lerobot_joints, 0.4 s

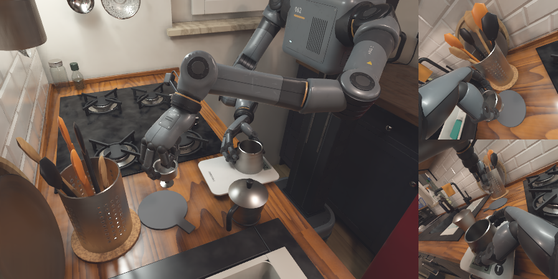R joints 26 11 -48 89 -159 25 -98, 478 250 44, -3 91 -40, 100 3 1, 74, tips 17 1 124, 28 90 125, 6 92 125, -13 40 67. L joints 53 48 -43 77 35 -77 62, 739 312 134, 1 0 -100, -88 -48 -1, 42, tips 17 -14 124, 26 -72 125, 6 -74 125, -13 -41 57. Torso joints 715. Camera 827 774 536, -32 -75 -58, -92 38 2
{"right_j1.pos": 26.3, "right_j2.pos": 11.1, "right_j3.pos": -48.5, "right_j4.pos": 89.1, "right_j5.pos": -159.4, "right_j6.pos": 25.4, "right_j7.pos": -98.5, "right_grip.pos": 77, "right_thumb_x.pos": 17.1, "right_thumb_y.pos": 0.8, "right_thumb_z.pos": 123.7, "right_index_x.pos": 27.5, "right_index_y.pos": 89.9, "right_index_z.pos": 124.7, "right_middle_x.pos": 5.6, "right_middle_y.pos": 92.4, "right_middle_z.pos": 124.6, "right_ring_x.pos": -13.1, "right_ring_y.pos": 39.7, "right_ring_z.pos": 66.8, "left_j1.pos": 53.4, "left_j2.pos": 47.7, "left_j3.pos": -42.8, "left_j4.pos": 77.4, "left_j5.pos": 35.5, "left_j6.pos": -77.4, "left_j7.pos": 61.8, "left_grip.pos": 44, "left_thumb_x.pos": 17.1, "left_thumb_y.pos": -14.4, "left_thumb_z.pos": 123.6, "left_index_x.pos": 25.8, "left_index_y.pos": -71.8, "left_index_z.pos": 124.6, "left_middle_x.pos": 5.6, "left_middle_y.pos": -73.9, "left_middle_z.pos": 124.5, "left_ring_x.pos": -13.4, "left_ring_y.pos": -41.2, "left_ring_z.pos": 57.4, "t1.pos": 715.3}

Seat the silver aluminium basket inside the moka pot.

{"right_j1.pos": 28.2, "right_j2.pos": 11.1, "right_j3.pos": -48.6, "right_j4.pos": 87.0, "right_j5.pos": -157.9, "right_j6.pos": 24.5, "right_j7.pos": -98.5, "right_grip.pos": 61, "right_thumb_x.pos": 16.8, "right_thumb_y.pos": 10.8, "right_thumb_z.pos": 124.5, "right_index_x.pos": 27.5, "right_index_y.pos": 86.5, "right_index_z.pos": 124.7, "right_middle_x.pos": 5.6, "right_middle_y.pos": 88.2, "right_middle_z.pos": 124.7, "right_ring_x.pos": -13.1, "right_ring_y.pos": 40.2, "right_ring_z.pos": 64.3, "left_j1.pos": 44.3, "left_j2.pos": 55.4, "left_j3.pos": -38.2, "left_j4.pos": 104.6, "left_j5.pos": 34.0, "left_j6.pos": -96.6, "left_j7.pos": 79.4, "left_grip.pos": 28, "left_thumb_x.pos": 17.8, "left_thumb_y.pos": -25.4, "left_thumb_z.pos": 122.6, "left_index_x.pos": 25.9, "left_index_y.pos": -68.0, "left_index_z.pos": 123.6, "left_middle_x.pos": 5.6, "left_middle_y.pos": -66.7, "left_middle_z.pos": 122.6, "left_ring_x.pos": -13.3, "left_ring_y.pos": -41.7, "left_ring_z.pos": 56.9, "t1.pos": 714.9}
